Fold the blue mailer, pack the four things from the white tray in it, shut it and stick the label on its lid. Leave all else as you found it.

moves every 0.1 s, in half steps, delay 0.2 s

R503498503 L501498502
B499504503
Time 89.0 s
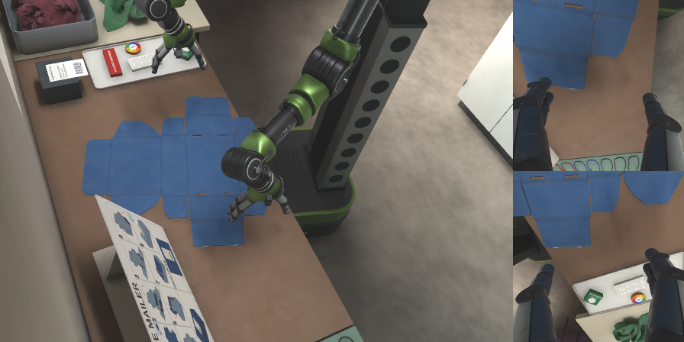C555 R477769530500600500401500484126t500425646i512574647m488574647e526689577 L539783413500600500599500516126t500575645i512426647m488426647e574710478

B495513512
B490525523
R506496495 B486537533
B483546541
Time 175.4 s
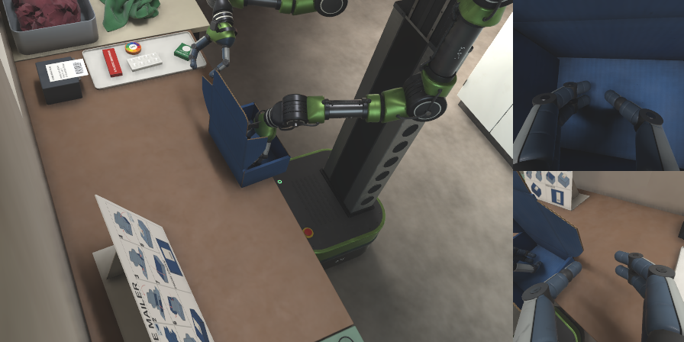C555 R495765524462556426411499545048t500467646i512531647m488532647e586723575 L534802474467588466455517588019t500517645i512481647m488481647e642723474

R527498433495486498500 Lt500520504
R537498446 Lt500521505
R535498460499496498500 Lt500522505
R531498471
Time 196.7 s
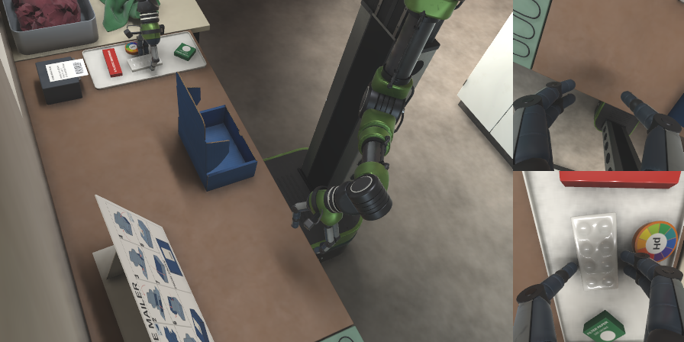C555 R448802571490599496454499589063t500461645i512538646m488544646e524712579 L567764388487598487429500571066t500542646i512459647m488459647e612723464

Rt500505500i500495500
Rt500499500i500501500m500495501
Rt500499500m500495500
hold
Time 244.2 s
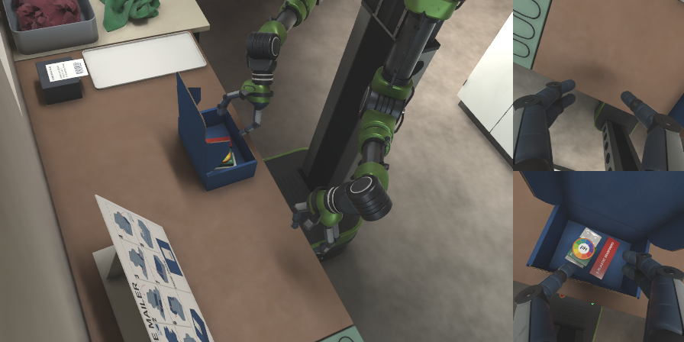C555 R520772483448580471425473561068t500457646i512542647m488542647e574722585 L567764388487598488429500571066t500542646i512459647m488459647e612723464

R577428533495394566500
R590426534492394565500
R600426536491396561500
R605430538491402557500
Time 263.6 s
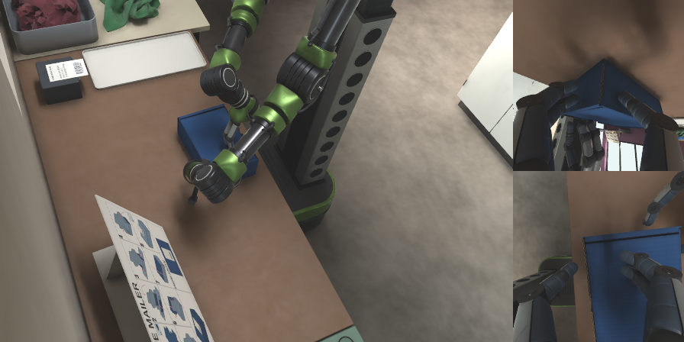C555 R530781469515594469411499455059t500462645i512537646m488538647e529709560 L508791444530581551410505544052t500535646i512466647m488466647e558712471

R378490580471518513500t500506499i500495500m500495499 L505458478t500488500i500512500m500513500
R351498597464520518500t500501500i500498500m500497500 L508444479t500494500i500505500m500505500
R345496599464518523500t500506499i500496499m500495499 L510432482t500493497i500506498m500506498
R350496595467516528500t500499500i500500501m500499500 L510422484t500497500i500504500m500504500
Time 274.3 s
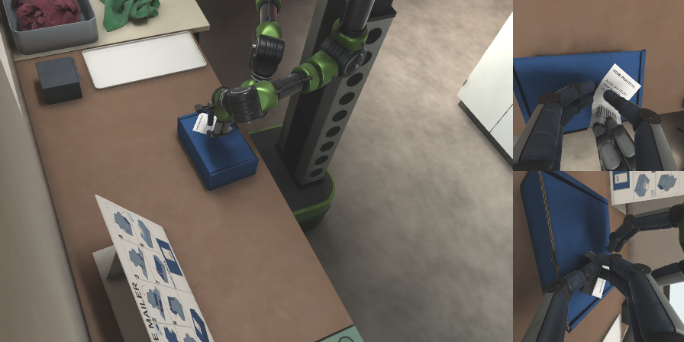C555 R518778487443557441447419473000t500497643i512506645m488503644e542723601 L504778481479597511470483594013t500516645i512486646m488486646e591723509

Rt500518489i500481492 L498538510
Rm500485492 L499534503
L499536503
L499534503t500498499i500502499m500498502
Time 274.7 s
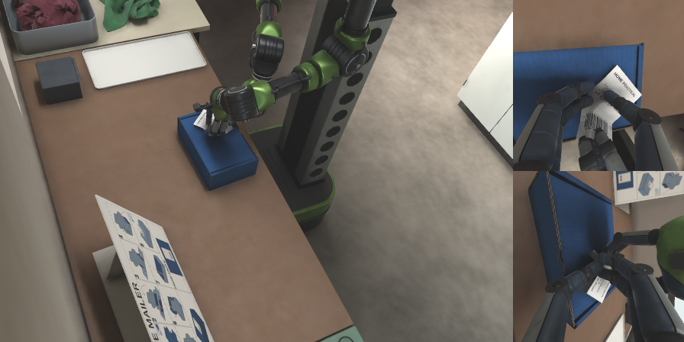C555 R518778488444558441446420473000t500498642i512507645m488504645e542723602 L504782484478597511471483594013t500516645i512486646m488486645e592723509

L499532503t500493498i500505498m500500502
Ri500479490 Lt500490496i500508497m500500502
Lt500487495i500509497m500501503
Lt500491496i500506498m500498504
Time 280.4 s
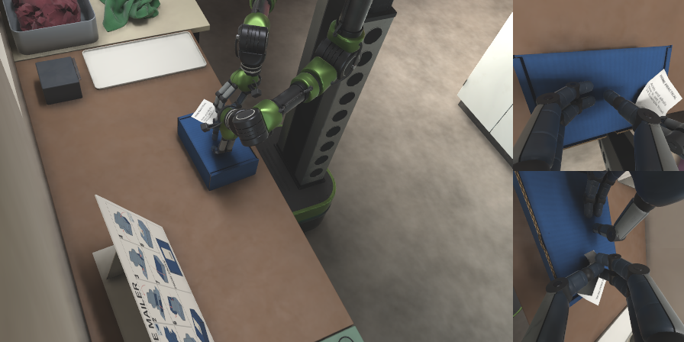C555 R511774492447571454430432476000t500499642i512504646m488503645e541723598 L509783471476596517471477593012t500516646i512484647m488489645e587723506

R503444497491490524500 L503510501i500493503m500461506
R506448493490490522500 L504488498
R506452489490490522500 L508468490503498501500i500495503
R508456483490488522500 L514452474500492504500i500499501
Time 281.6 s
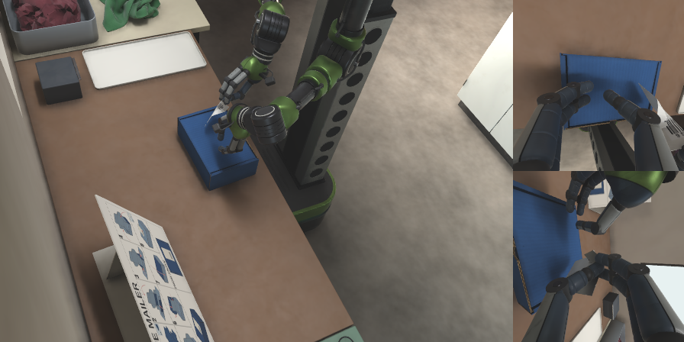C555 R513756488437548439455413477000t500499642i512504646m488503645e543723603 L513772462470594513459475588015t500516646i512485647m488483647e589723508

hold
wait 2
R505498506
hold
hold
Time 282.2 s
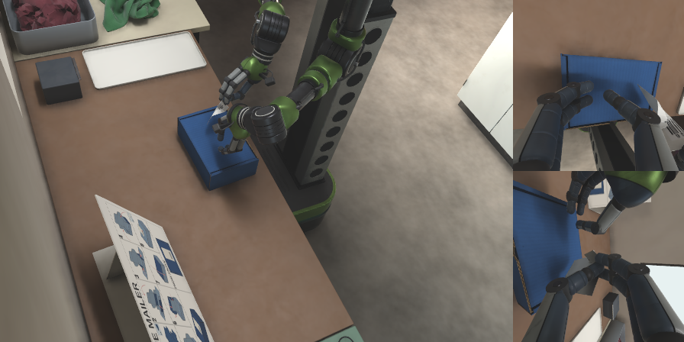C555 R513756488437548439456413477000t500499642i512504646m488503645e543723603 L513772462470594513459475588014t500516646i512485647m488485647e589723509

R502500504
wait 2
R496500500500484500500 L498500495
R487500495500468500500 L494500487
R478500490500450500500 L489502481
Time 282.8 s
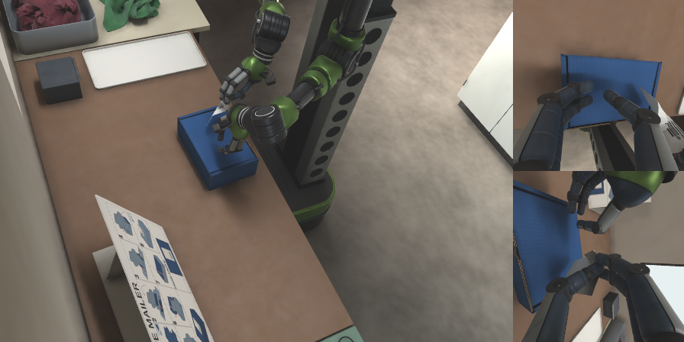C555 R514756488438548439456413477000t500499642i512504646m488503645e543723604 L513772462470594513459475588014t500516646i512485647m488485647e589723509

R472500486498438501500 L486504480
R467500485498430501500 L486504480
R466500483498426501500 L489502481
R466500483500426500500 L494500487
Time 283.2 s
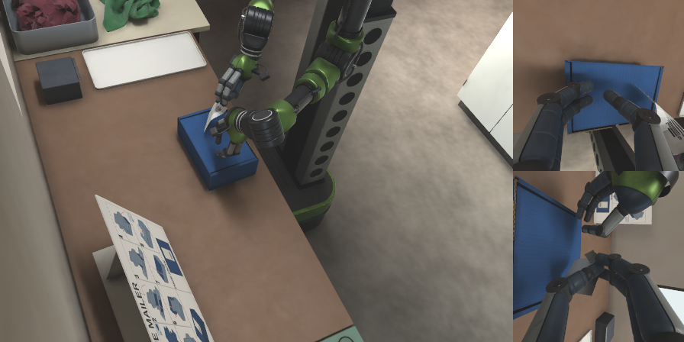C555 R510756486457549424463414466000t500499642i512504646m488503645e543723606 L511772458470594513459475588014t500516646i512485647m488485647e587723506

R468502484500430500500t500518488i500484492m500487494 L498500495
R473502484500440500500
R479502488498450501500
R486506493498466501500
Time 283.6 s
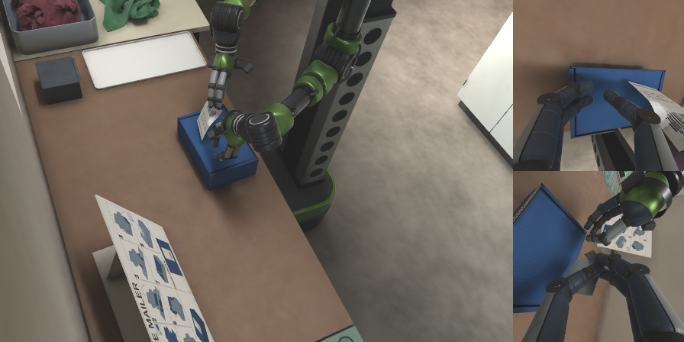C555 R506756482490549413480414454000t500499642i512504646m488503645e541723603 L510773456470594513459475588014t500516646i512485647m488485647e585723504

R494510496500480500500
R501522502
R506530504
R512536508
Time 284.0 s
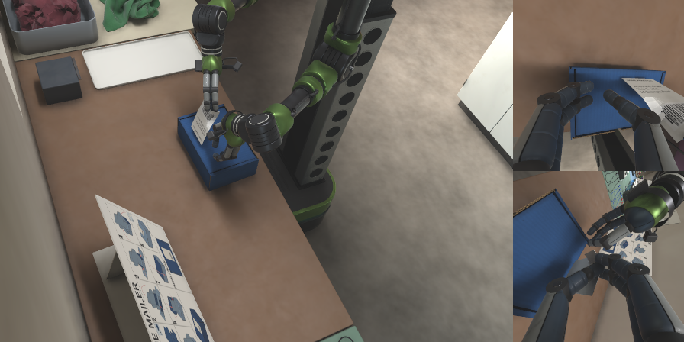C555 R503758481507548413489413451000t500500642i512504646m488503645e538723598 L510773456470594513459475588014t500516646i512485647m488485647e585723503

R516534510502500499500
R521532512503500497500
R524530513502500495500t500513492i500488494m500491496
R524526513504500494500t500511494i500490495m500492497
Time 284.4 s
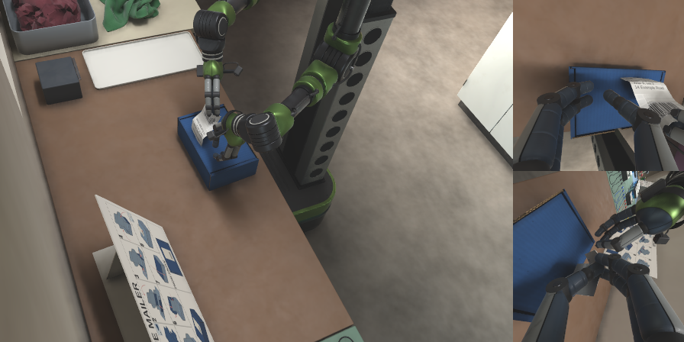C555 R505763481508549413489414451000t500500641i512504646m488504645e538723598 L510773456470594513459475588014t500516646i512485647m488485647e585723504

R519520513504500494500
R513512509t500512493i500489494m500492496
hold
hold
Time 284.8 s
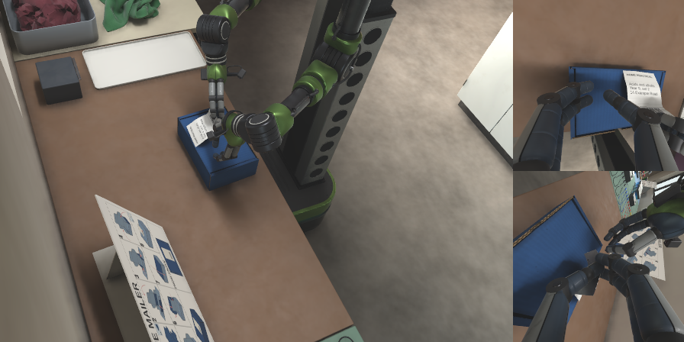C555 R509767483509550414486415449000t500500641i512504646m488503645e539723600 L510773456470594513459475588014t500516646i512485647m488485647e585723503

Rt500513493i500487494m500491496
Rt500513492i500487493
Rt500514492i500486493m500490496
Rm500490495
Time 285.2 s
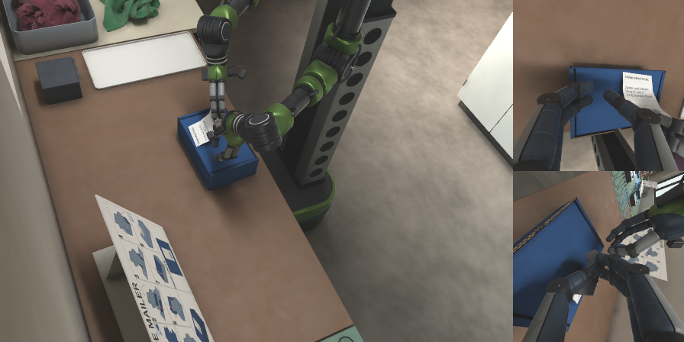C555 R509768483509550414485415449000t500500641i512504646m488503645e539723600 L510773456470594513459475588014t500516646i512485647m488485647e585723503

Rt500514491m500489495
R500498500t500515491i500485492
Rm500488495
Rt500515490i500484491m500488494
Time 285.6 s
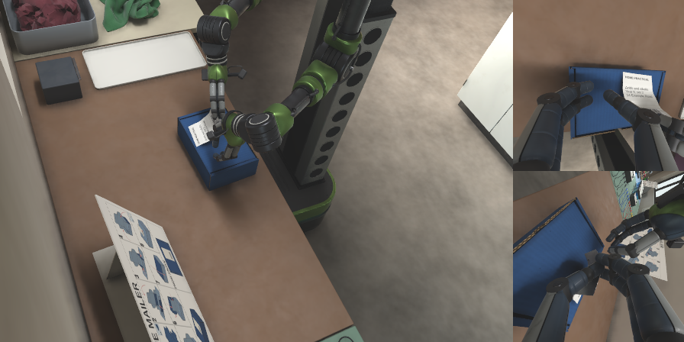C555 R509768483509550414485415449000t500500641i512504646m488503645e539723600 L510773456470594513459475588014t500516646i512485647m488485647e585723503

R501498502t500516490
Ri500483491m500487494
hold
Rt500517489m500487493
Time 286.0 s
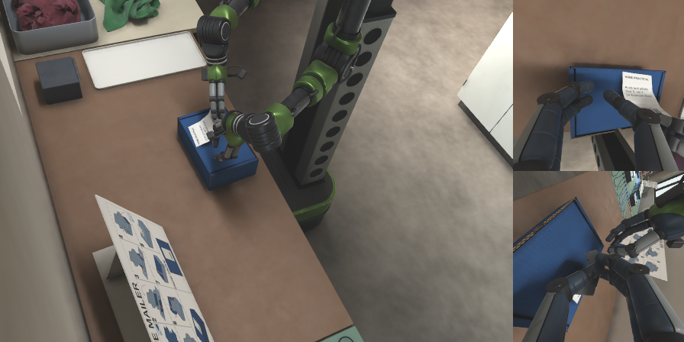C555 R509768483509550414485415449000t500500641i512504646m488503645e539723600 L510773456470594513459475588014t500516646i512485647m488485647e585723503

R507504506499498498500
R514514511502492495500
R522524514503488492500
R527530516507486490500
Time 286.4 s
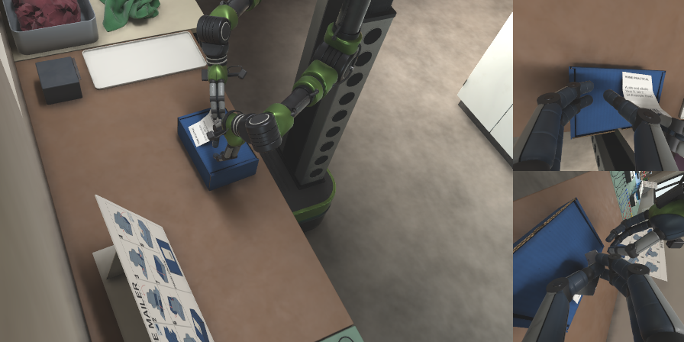C555 R510769484511550414485416448000t500500641i512504646m488503645e539723600 L510773456470594513459475588014t500516646i512485647m488485647e585723503

R527532516507488490500
R524530513507492490500
R518526511505496491500
R516522510505498491500
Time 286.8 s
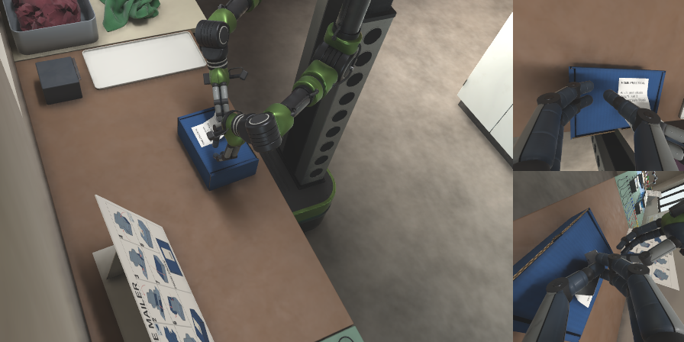C555 R514774486519552417484418445000t500500641i512504646m488503645e539723599 L510773456470594513459475588014t500516646i512485647m488485647e585723503

R510516508
R507508506
R503502503501500497500
hold
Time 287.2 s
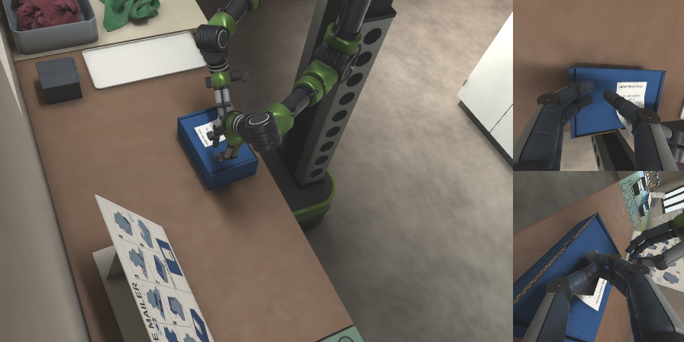C555 R516777487522553418482420443000t500500641i512504646m488503645e539723599 L510773456470594513459475588014t500516646i512485647m488485647e585723503

hold
hold
R499500503 L488498523507494492500
R496500502499500503500 L477498546515490484500
R493500499 L465500567519486480500
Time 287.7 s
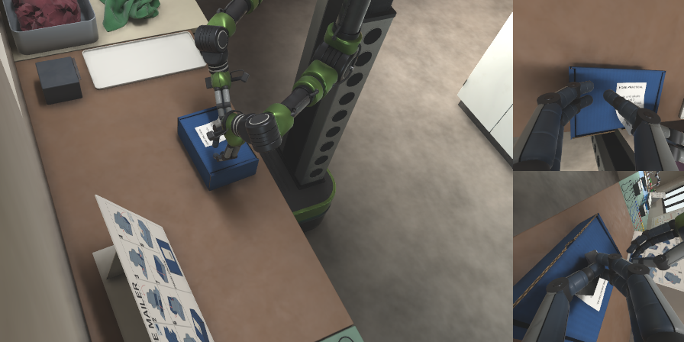C555 R516777487523553419481420443000t500500641i512504646m488503645e539723599 L510773456470594513459475588014t500516646i512485647m488485647e585723503

R490500498499502503500i500482490m500487494 L460500576519486480500
L463504578515488484500
R494500501498502501500 L469510576
L478518567
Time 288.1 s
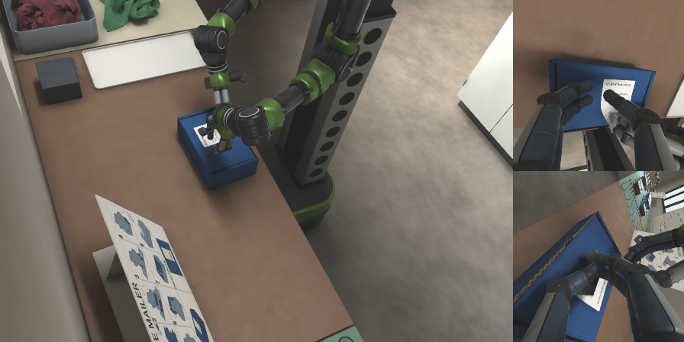C555 R515777487522553418482420443000t500500641i512504646m488503645e538723599 L505773465478596519451472582014t500516646i512485647m488485647e584723503

L486526557
L494532540
L497536528
L498536514
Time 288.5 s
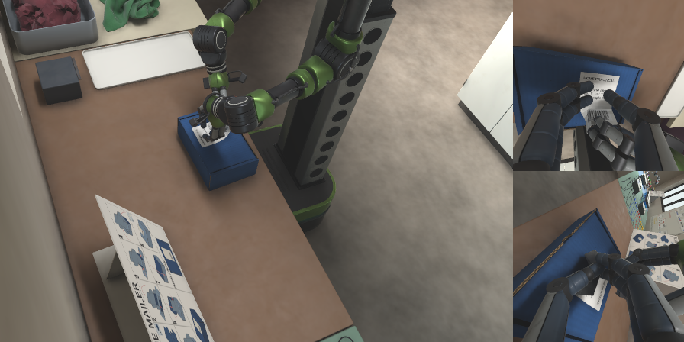C555 R514777486521553418482420443000t500500641i512504646m488503645e538723599 L501776476481596522447471580014t500516646i512485647m488485647e586723505

L501534506
L502530504
L502526504
L502524504500500500500
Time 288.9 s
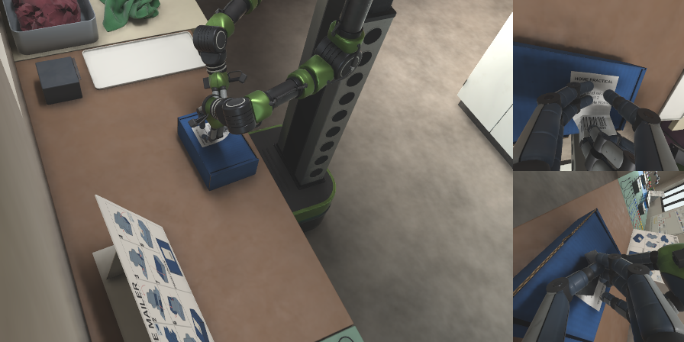C555 R514777486521553418481420444000t500500641i512504646m488503645e538723599 L500782479481596522447471580014t500516646i512485647m488485647e587723506

L502526504
Lm500495503
Li500495503m500493504
Li500492504m500490505
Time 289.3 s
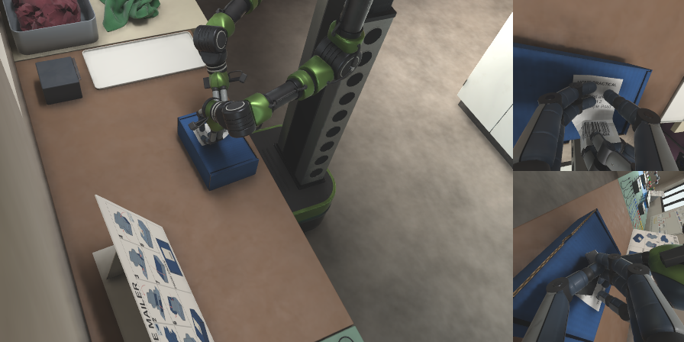C555 R514777487521553418482420444000t500500641i512504646m488503645e538723599 L500784479481596522447471580009t500516646i512490644m488491644e587723506

Li500491505m500489506
Li500489505m500487506
Li500488506m500486507
Rt500509495i500491495m500493497 L501520506i500487506m500484507
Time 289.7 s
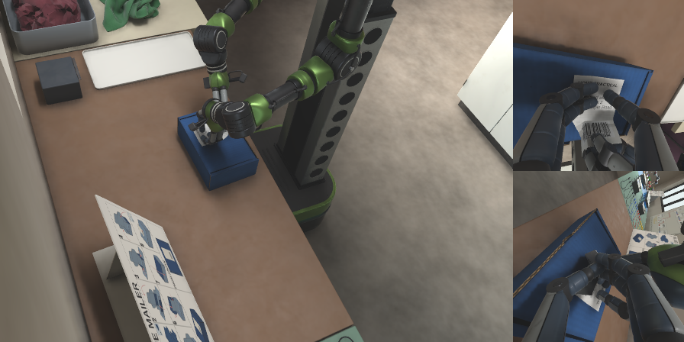C555 R514777487521553418481419444000t500500641i512504646m488503645e538723599 L500784478481596522447471580007t500516646i512491644m488492643e586723506

Rt500499500i500499500m500499500 L501524506i500486506m500483507
R502496499t500498500i500502500m500501500 L501526506i500485506m500482507
R503492501503500497500t500497500i500503500m500503500 Li500484506m500481507
R505490502t500497500i500505500m500504500 L502526505i500483507m500480508
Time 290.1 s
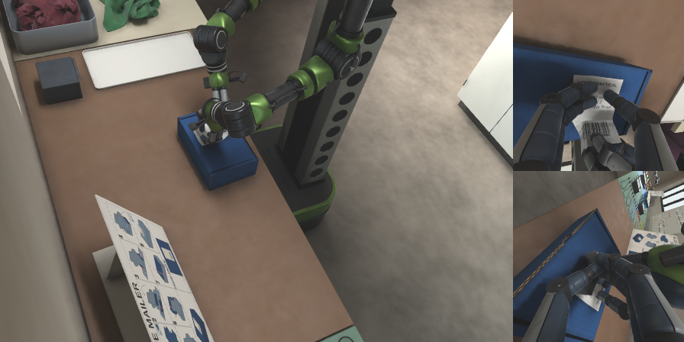C555 R514777487521553418482419444000t500500641i512504646m488503645e538723599 L500784479481596522447471580008t500516646i512490644m488491644e586723506

R509490505504500494500t500490502i500510500m500509500 Li500482507m500479508
R513494509504500494500t500483503i500512501m500514501 Li500480507m500477508
R517496514t500481502m500511501 Li500479507m500476508
R522500519503502497500t500484502i500506500 Li500478507m500474508
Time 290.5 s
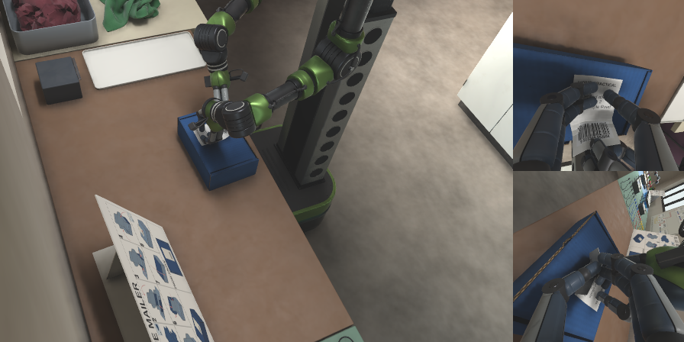C555 R515776487521553418480420443000t500493642i512509646m488508645e538723599 L500784479481596522447471580008t500516646i512491645m488491644e586723506

R522500523t500489501i500503500 Li500477507m500473508
R522500525501504497500 Li500476507m500471508
R523498527t500503500 Li500475507m500471507
R525500526500506500500t500507500 Li500474507m500470507
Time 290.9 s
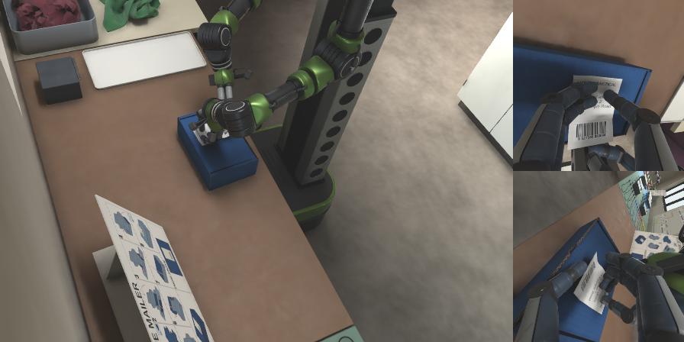C555 R519776489522554419478422442028t500473646i512518646m488518646e540723601 L500784479480595522447471580008t500516646i512490645m488491645e586723506

R526500528500506500500t500507500 Lm500469507
R524498533500506500500 Li500474507m500469507
R523494540500506500500t500502500 Li500473507m500468507
R519488542500506500500 Li500472507m500467507
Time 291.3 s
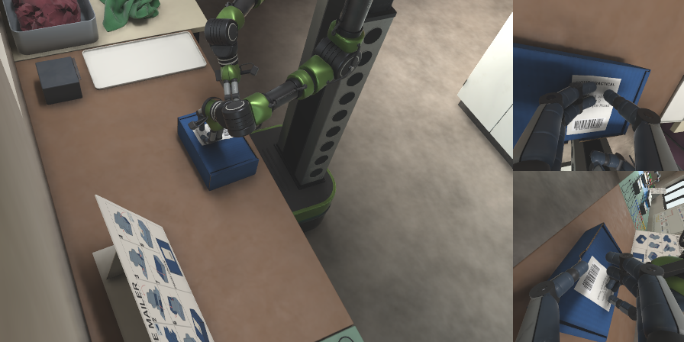C555 R523775495520554418476422443024t500478646i512519647m488519646e543723609 L500784479480596522447471580010t500516646i512489645m488489645e586723506

R518488540 Lm500466507
R511490530 Li500471506m500466506
R507494516 Li500471506m500465506
Li500471506m500465506
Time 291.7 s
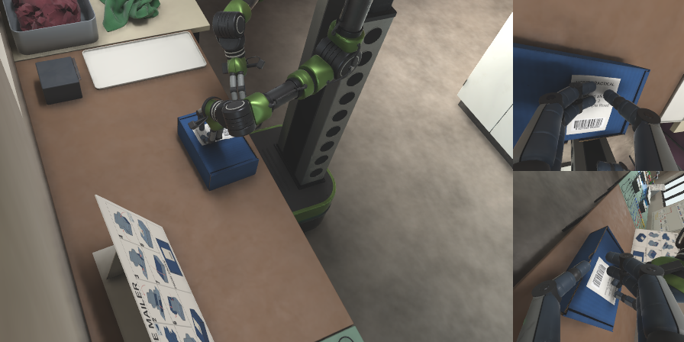C555 R526774501517554418475422443023t500479646i512519647m488519646e546723615 L500783479480595522447471580010t500516646i512488646m488489646e586723506

Li500471506m500464506
Li500471506
Li500470506
Lm500463505
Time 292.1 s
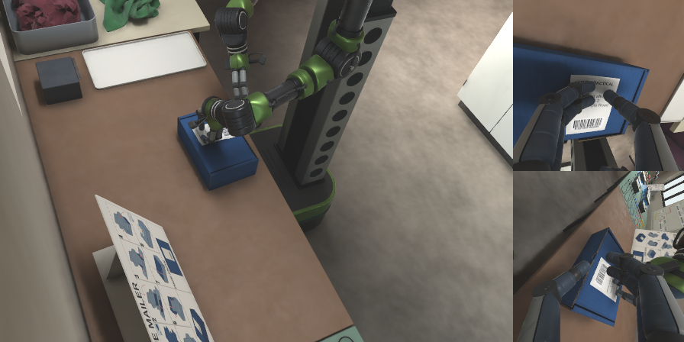C555 R527773503517554418474422443023t500479646i512519647m488519646e547723618 L500783479480595522447471580011t500516646i512487646m488488646e586723506

hold
R498502495 Li500469506m500462505
R497504493 Lm500462505
R496504491 Lm500462505
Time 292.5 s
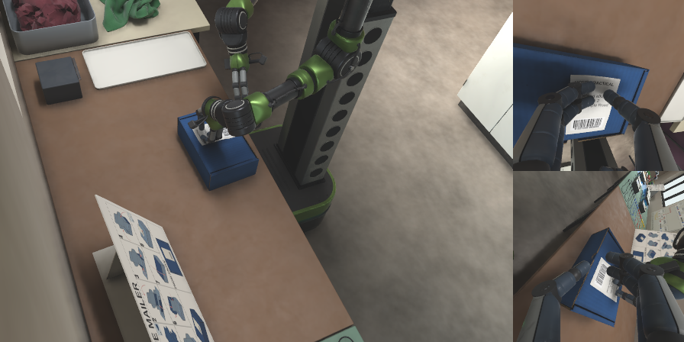C555 R527773503517554418474422443023t500479646i512519647m488519646e547723618 L500783479480595522447471580012t500516646i512487646m488487646e586723506

Lm500461505
R498502495502502499500 Li500469506
hold
hold
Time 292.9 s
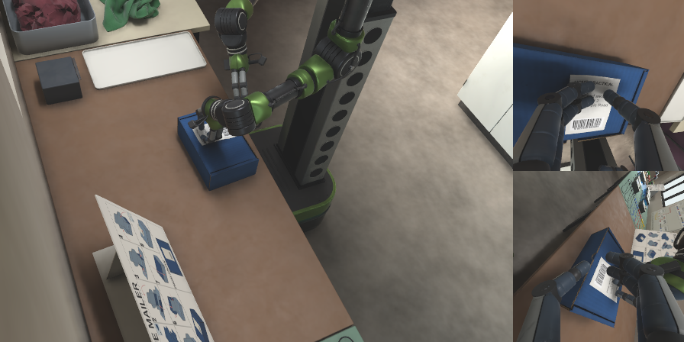C555 R527773503517554418474422443023t500479646i512519647m488519646e547723617 L500783480480595522447471580012t500516646i512486646m488487646e586723506

R498502496500500500500 Li500468506m500460505
R495498504t500494500i500507500m500507500 L505526498i500468505m500460504
R487492524499504503500t500485500i500516500m500516500 L506508499
R478484548499506503500t500478500i500523500m500523500 L508492498m500460504
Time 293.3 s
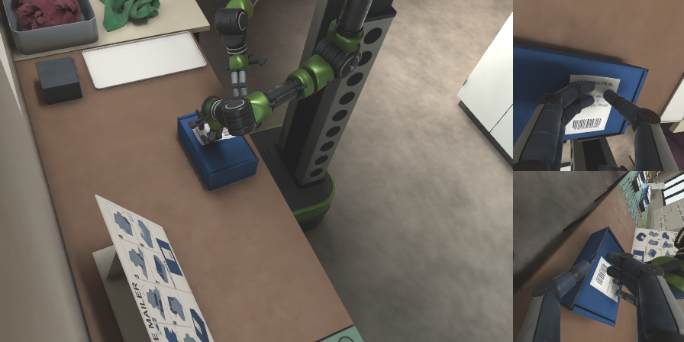C555 R527773503517554418474422443023t500479646i512519647m488519646e547723617 L500783480480595522447471580012t500516646i512486646m488487646e586723506

R472478568498510505500t500474500i500526500m500526500 L513482500
R464474580498512505500t500478500i500522500m500522500 L528482509497506497500i500477503m500471503
R456472586498514505500 L556490531489514494500i500489501m500483501
R441470588498516505500 L573498544481520493500i500500501m500495501
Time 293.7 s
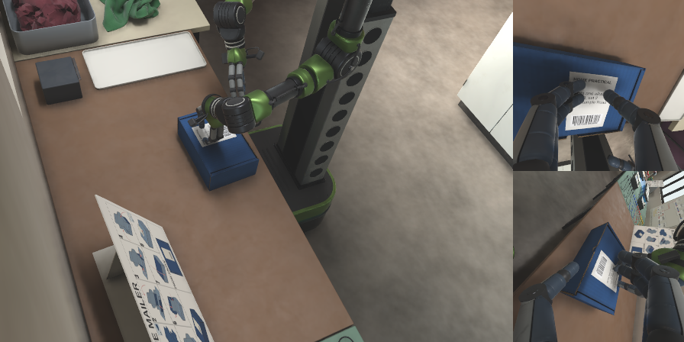C555 R524771509514554417473421444065t500458646i512540647m488540647e550722622 L500781479481596522447471580030t500516646i512469650m488468650e587723506

R424468590498518505500 L567506542484516494500i500520498m500514500
R410468587498520505500 L548516529489510496500i500525496m500527498
R399468581499522503500 L527526516i500521495m500528496
R397472573499520503500 L517530508i500512497m500520496
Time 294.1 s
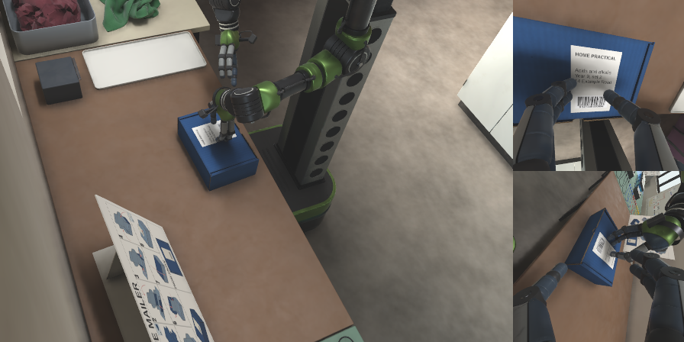C555 R515766523505553416471420448092t500445646i512554647m488554647e560719629 L510780484486598516453479586039t500516646i512463652m488456652e595723512

R405476561499518503500 L514524507i500505498m500510497
R423482548499514503500 L514512507m500505498
R452488531501510502500 L515504509
L510492507
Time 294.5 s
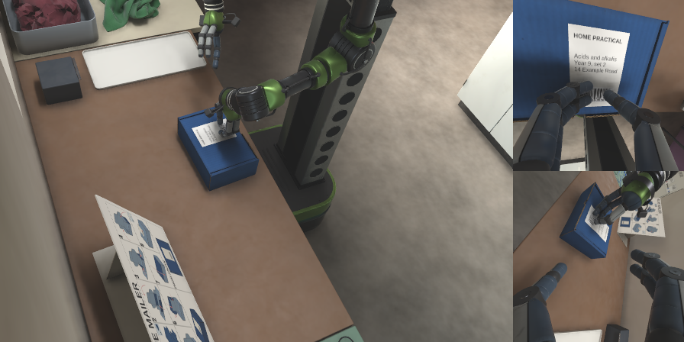C555 R498761535496552415467419452092t500445646i512554647m488554647e566719623 L513783486487598514455481587014t500516646i512485647m488485647e598722514

L501478502i500499501
L486470493m500498501
L463476482
L451490474
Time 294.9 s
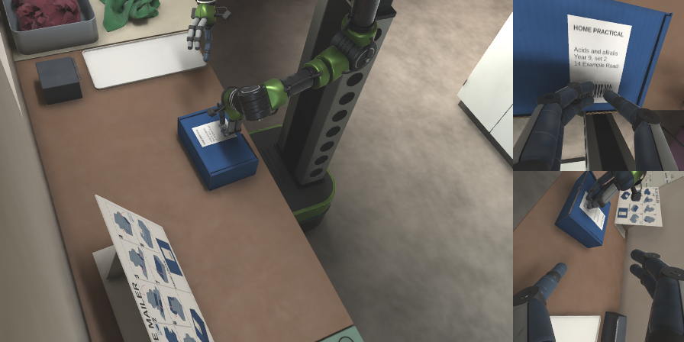C555 R492760539492553415465419453092t500445646i512554647m488554647e566719620 L515783487487598514455481587013t500516646i512485646m488487646e599722515

L454506477
L468518484
L485530491
L494534496
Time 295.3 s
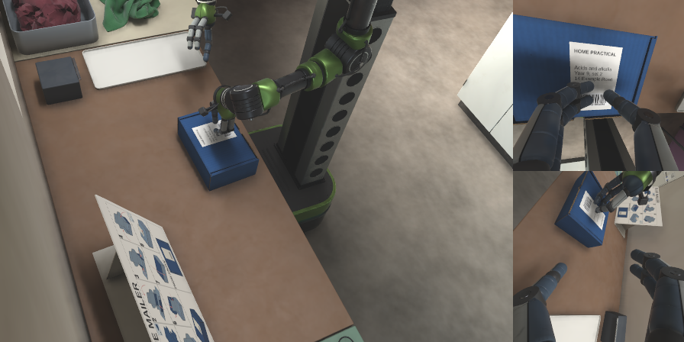C555 R492760539491553415465419453092t500445646i512554647m488554647e566719620 L508780484487598515455481587014t500516646i512485647m488485647e593723511

hold
L502512499
L501494497
L502476495i500497502
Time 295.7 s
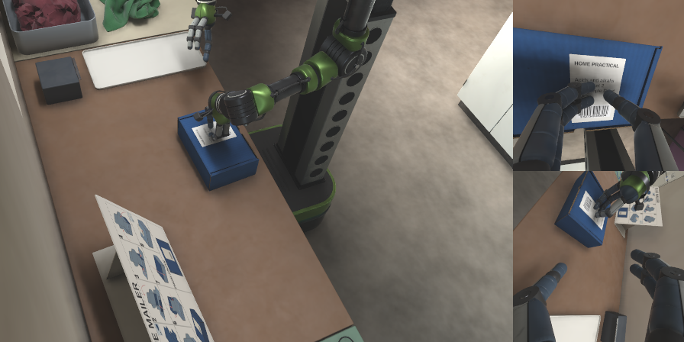C555 R493760539491553415465419453092t500445646i512554647m488554647e566719620 L506784482487598514454481587011t500516646i512488645m488488645e591723509

L502454490i500496502m500496502
L502446490i500499501m500498501
L504460494i500500499m500499500
Lm500501500
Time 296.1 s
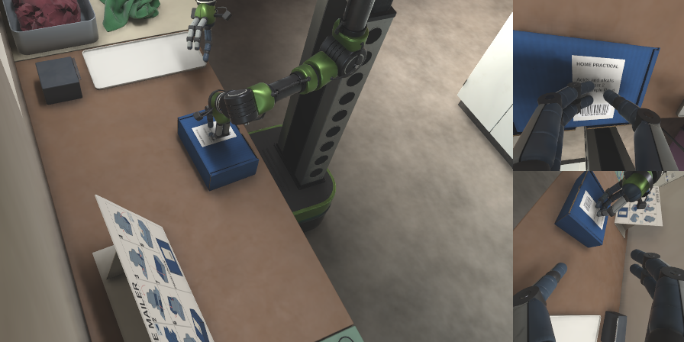C555 R492760539492553415465419453092t500445646i512554647m488554647e566719620 L506781482487598514455481587013t500516646i512485647m488485647e591723509

hold
hold
hold
hold
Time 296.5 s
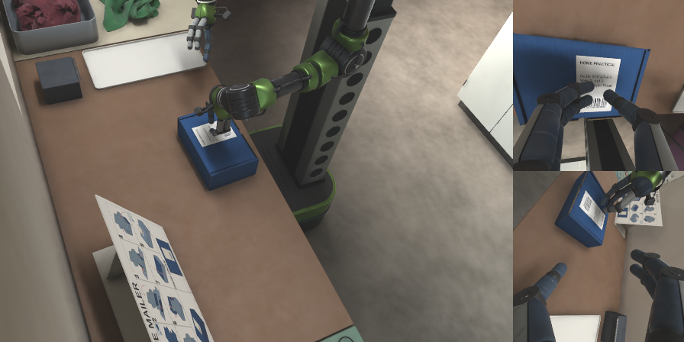C555 R492760539491553415465419453092t500445646i512554647m488554647e566719620 L506776481487598514454481587013t500516646i512485646m488485647e591723509

hold
R503498503
R504498505
hold
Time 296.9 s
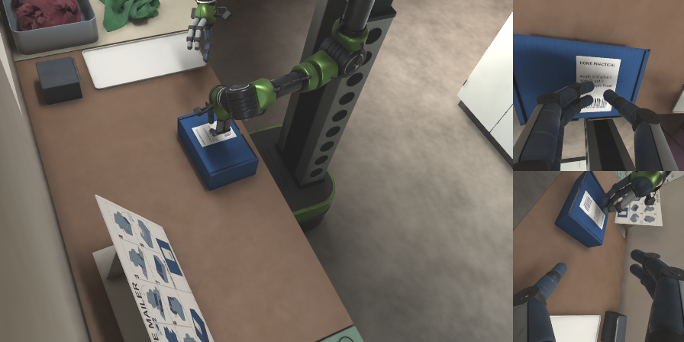C555 R492760539492553415465419453092t500445646i512554647m488554647e566719620 L506776481487598514454481587013t500516646i512485646m488486647e591723509

hold
hold
L508480488t500503500i500497501m500497500
L516460473t500511500i500489501m500488500
L526446455498498501500t500519500i500481501m500480500
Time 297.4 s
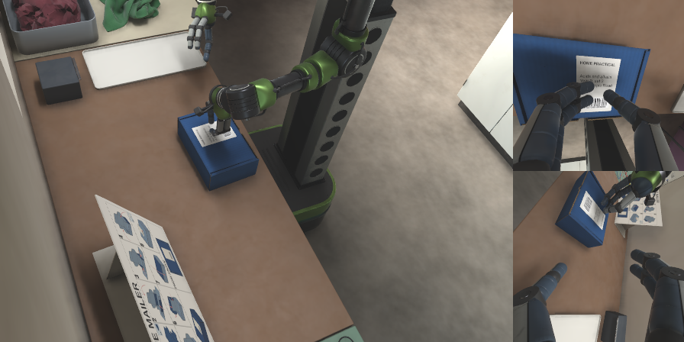C555 R492760539491553415465419453092t500445646i512554647m488554647e566719620 L506776481487598514454481587013t500516646i512485646m488486647e591723509

L539442440496496502500t500525500i500475500m500475500
L557442419489486505500t500527499i500473499m500473499
L580444400481478506500t500522499i500477499m500478499
L599448384473468508500
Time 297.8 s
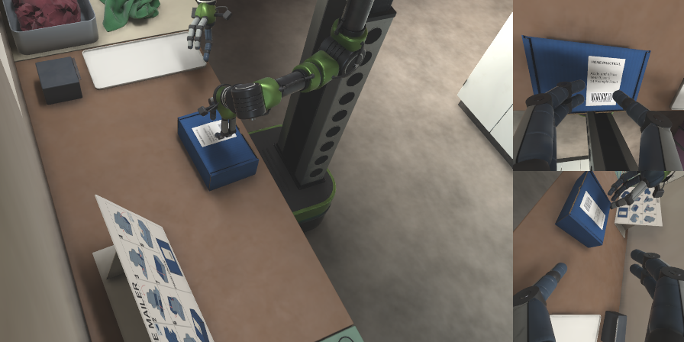C555 R492760539492553415465419453092t500445646i512554647m488554647e566719620 L509769475486598514454481587048t500534646i512468647m488468647e590723509

L608452380469462510500t500506500
L602460387469462510500
L588466405471466509500
L559478436480476505500
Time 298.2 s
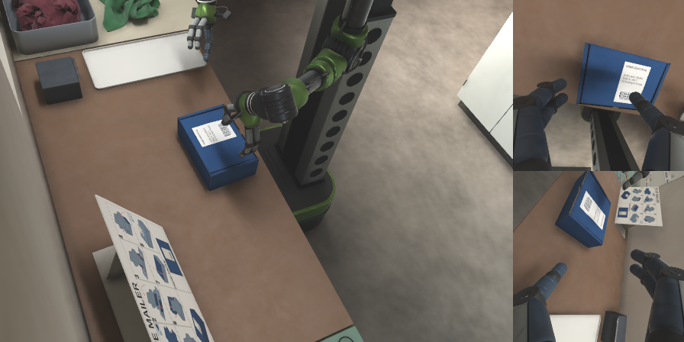C555 R492760539492553415465419453092t500445646i512554647m488554647e566719620 L523761457480598500442488581091t500555645i512447647m488447646e592723513

R501500502
hold
hold
hold
